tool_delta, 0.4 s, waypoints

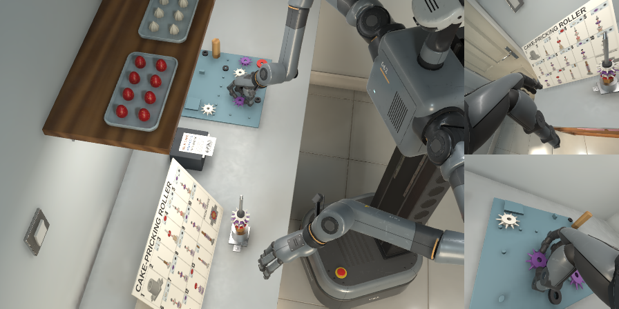R 48 1624 1334, -8 99 -11, -70 2 71, 17, tips 17 23 108, 26 69 109, 6 43 75, -13 40 67. L 151 1388 600, -1 100 -1, 96 1 28, 96, tips 17 13 122, 29 -106 123, 6 -107 125, -18 -107 121. Base. Camera 2437, 1 83 56, 100 -1 0

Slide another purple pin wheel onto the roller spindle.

R500500501500500500495t500503499i499494499m500500499r500500499 L501500500499500500500 B500500500
